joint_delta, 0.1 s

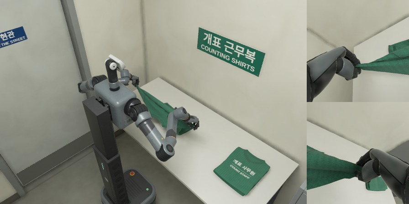R joints -15 65 -14 135 18 -73 71, 454 -341 268, 1 0 -100, 92 -40 1, 2, tips 16 40 122, 24 58 125, 6 60 125, -13 53 121. L joints -16 57 -8 133 19 -71 56, 460 349 272, 3 2 -100, -95 -30 -3, 0, tips 16 -44 121, 25 -59 124, 6 -57 122, -13 -56 121. Torso joints 841. Base. Camera -599 -1172 1668, 48 58 -65, 75 -66 -4

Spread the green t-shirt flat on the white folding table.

R570516517491564471471498t505524489i499483493m500491496r500500500 L568521519491565469479500t505481490i499515494m500504498r500500500 B500500500
